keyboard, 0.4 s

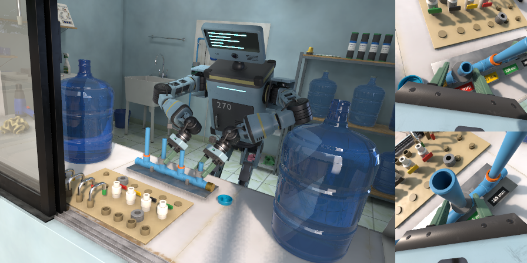R -110 516 1211, -59 75 -31, -47 0 88, 55. L 64 516 1109, -59 75 -32, -49 -1 87, 55. Base. Camera 608, 3 29 96, 100 -10 0

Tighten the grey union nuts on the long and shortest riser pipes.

R> a2 q39 L> a1 f1 s1 q39
